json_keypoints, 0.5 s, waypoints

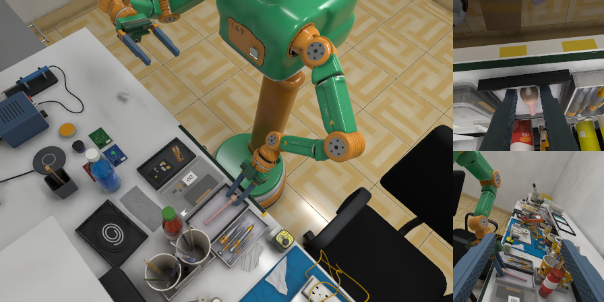R 328 -102 351, 2 100 -7, 95 0 32, 80. L 351 219 18, 67 0 -74, 0 100 0, 27. Camera 644 450 1030, -34 -32 -89, -74 67 4
{"right": {"points": [325.3, -221.9, 359.8, 280.3, -102.5, 335.3, 375.1, -102.1, 367.3]}, "left": {"points": [270.4, 219.1, 107.0, 351.0, 242.7, 18.1, 351.0, 195.4, 18.1]}}

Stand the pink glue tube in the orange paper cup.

{"right": {"points": [325.0, -221.2, 359.9, 280.1, -101.7, 335.4, 374.8, -101.4, 367.5]}, "left": {"points": [270.3, 219.4, 119.7, 350.9, 236.8, 30.8, 350.8, 201.7, 30.8]}}
